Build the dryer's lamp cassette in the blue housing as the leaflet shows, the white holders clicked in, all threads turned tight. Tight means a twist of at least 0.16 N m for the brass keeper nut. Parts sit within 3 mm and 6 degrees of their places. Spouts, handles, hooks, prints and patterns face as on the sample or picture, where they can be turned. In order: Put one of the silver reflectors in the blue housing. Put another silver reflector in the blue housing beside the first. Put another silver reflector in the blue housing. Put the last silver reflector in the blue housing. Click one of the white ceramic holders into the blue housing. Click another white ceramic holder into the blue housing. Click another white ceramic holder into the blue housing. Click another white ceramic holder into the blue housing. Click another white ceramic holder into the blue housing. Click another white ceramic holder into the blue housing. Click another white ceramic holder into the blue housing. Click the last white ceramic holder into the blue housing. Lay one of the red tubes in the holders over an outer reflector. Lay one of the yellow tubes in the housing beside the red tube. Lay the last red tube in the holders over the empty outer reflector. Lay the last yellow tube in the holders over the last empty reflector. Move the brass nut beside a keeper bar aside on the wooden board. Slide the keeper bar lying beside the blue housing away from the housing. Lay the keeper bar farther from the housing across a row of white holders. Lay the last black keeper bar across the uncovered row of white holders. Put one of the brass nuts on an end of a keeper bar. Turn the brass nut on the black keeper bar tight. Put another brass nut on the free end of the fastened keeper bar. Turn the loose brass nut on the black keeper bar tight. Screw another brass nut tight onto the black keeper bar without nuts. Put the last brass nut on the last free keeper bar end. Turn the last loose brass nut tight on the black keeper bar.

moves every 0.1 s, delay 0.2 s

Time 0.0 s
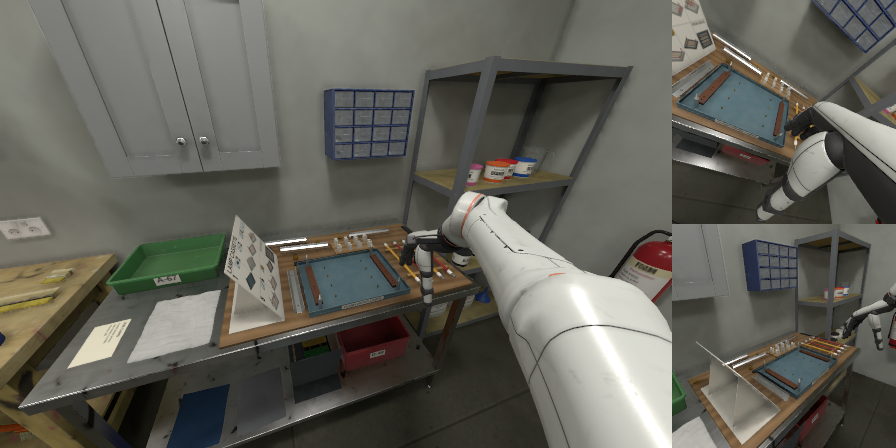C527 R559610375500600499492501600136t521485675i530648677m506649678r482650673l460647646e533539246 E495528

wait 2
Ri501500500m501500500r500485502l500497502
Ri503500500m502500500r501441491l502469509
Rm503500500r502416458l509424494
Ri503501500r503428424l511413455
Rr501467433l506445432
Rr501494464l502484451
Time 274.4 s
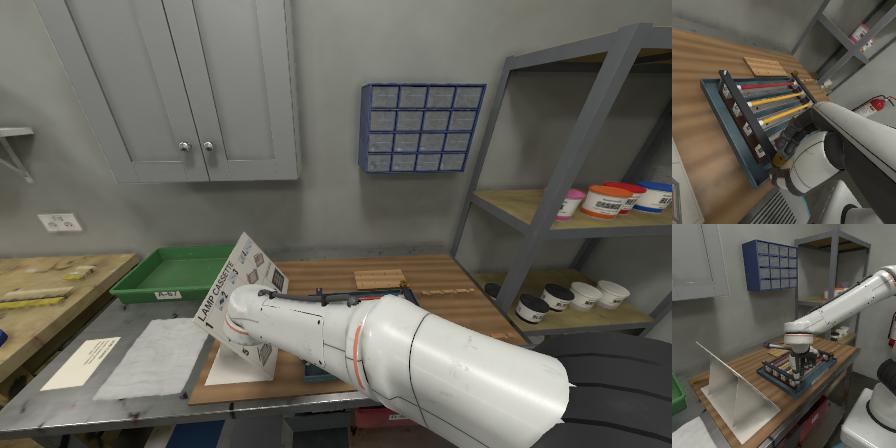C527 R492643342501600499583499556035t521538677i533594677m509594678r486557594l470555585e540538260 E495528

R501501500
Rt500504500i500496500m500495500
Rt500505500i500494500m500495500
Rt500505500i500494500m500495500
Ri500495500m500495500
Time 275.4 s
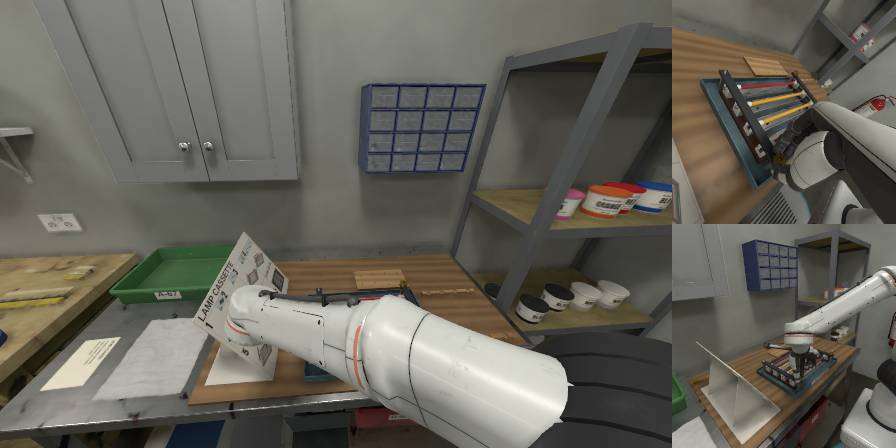C527 R492644342501600500584500555019t521544677i534583679m509587678r486557594l470555585e540538260 E495528

R501500500500535500500t504540484i496481492m499480491r500500496l501500496
R502500500499536500500t506538484r500500496l501501496
R502500499499537500500t508537485r500500496l501501496
R502500499499535500500r500500496
R502500498499521500500t511537485m498480491r499501496l500501497
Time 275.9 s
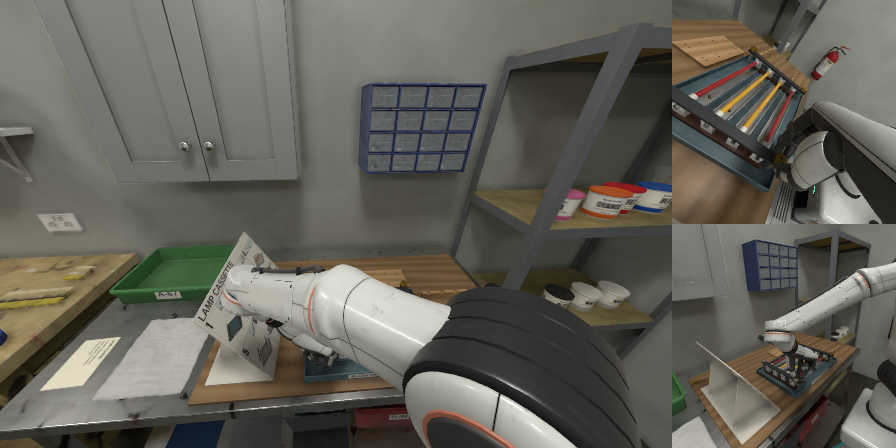C528 R492644342500600500600500502012t517549676i534581677m510585678r486557589l470556580e529539270 E495528

Rr499501496l500501497
R501500497500501500500
Rt514537485r500501497l500501497
hold
R502500497500504500500
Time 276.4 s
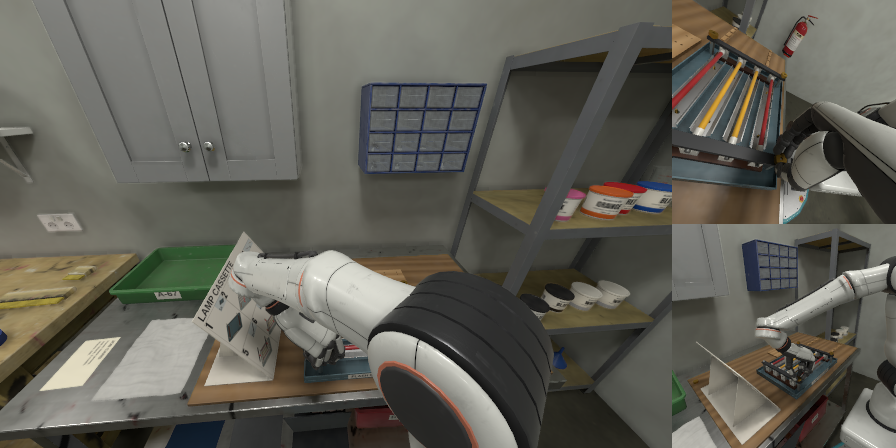C528 R492644343500600500597500476012t515550676i534580677m509586678r486558582l470558575e524540276 E495528

R502500498500523500500t515537484r500502498l500501499
R502501498499540500500
R501501498499530500500
R501500497499512500500t516537485m498479490r499502499
hold
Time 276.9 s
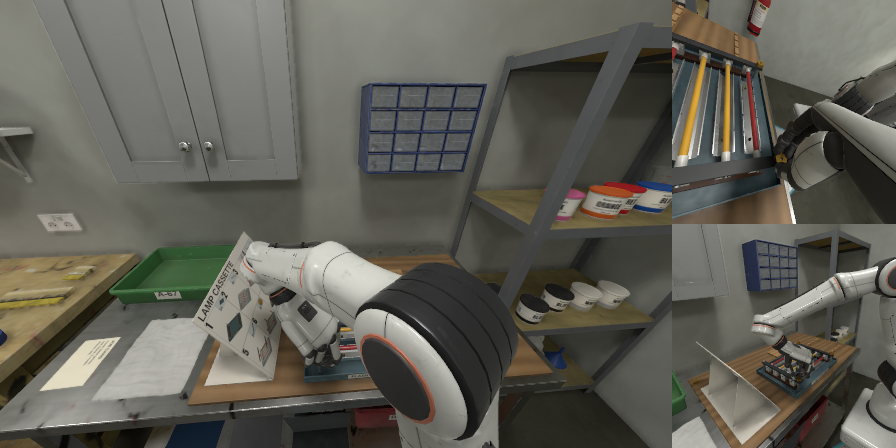C528 R492644342501600500582499443012t515550675i534580677m509586678r486560580l469559573e522542281 E495528

hold
Rt514528490i497488495m500484493
Rt505510498i499496499m500494498
R501499497t500499500i500501500m500501500r500499500
Rt500499500m500501500
R500500497t501499500i500502500m500502500
Rt501499500i500503500m500502500
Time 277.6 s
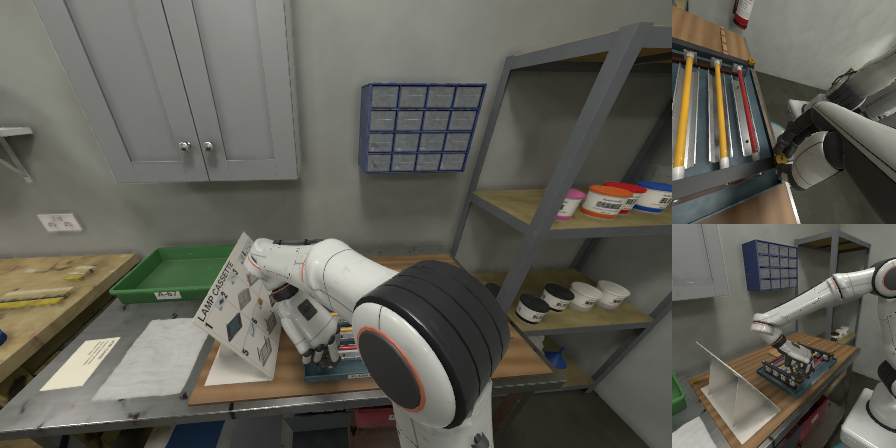C528 R492643343501600499580499440015t513547676i534581677m508587678r486560580l469559573e521542283 E495528

Rt503495500i500508500m500506500r500500502l500499502
Rt506490500i500514500m500508499r500499502l500500504
Rt506491501i500516501m501505500r500498508l500499505
Rt504496501i499508501m501501500r500498506l501499504
R501494501500499500500t502497501i500504501m501502500l502497507
R502483503500496500500t501497500i500501500m500503500r500500503l502497505
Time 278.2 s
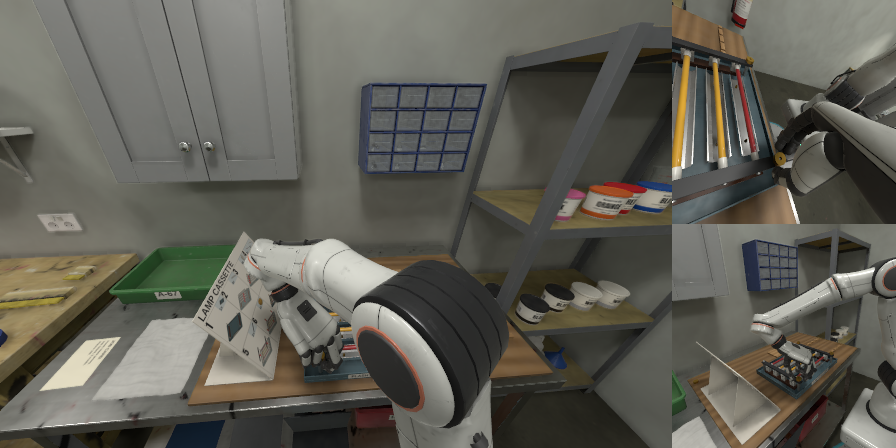C527 R492644342501600499579499439034t519539676i534594677m508595678r486559583l468559576e521542283 E495528

R501475507500491500500t501497500r500500503l501498504
R501474513500486500500r500500503l500500503
R501477518500482500500r500500503
R501479519501481500500r500500503
R501481519501481500500r500500503
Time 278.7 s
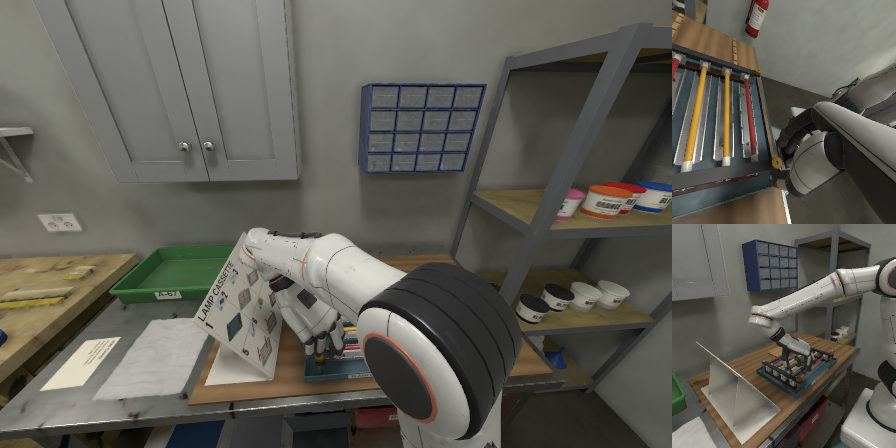C527 R492634346501600499586499450041t521535677i534598678m509598678r486557590l470555583e522542281 E495528

R501481519501481499500
R501481520501481499500
R501481519501481500500
R501481519501481500500
R502481518501481500500
